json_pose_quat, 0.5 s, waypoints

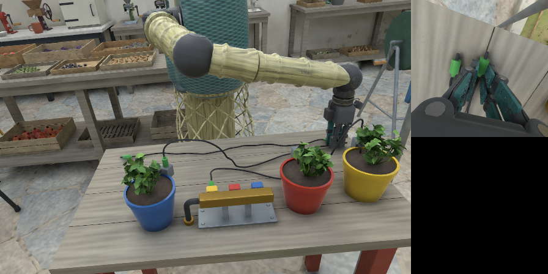R 600 313 28, 1 1 -100, 99 -14 1, 14. Camera 1330 -246 588, -84 12 -52, 19 98 -8
{"arm": {"position": [0.600, 0.313, 0.028], "rotation": [0.001, 0.753, 0.658, 0.006], "gripper": 0.014}}

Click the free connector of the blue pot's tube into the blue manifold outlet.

{"arm": {"position": [0.611, 0.226, 0.099], "rotation": [0.003, 0.861, 0.509, 0.004], "gripper": 0.000}}
